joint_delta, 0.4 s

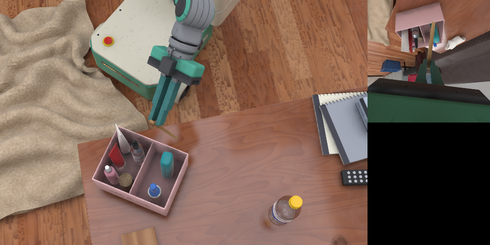R joints 9 -22 -67 120 -54 -68 58, 361 392 291, 77 14 -62, 2 97 25, 13. Camera 647 667 1312, -29 -20 -94, -58 82 1

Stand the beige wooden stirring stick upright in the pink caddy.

R374467626470357652541488
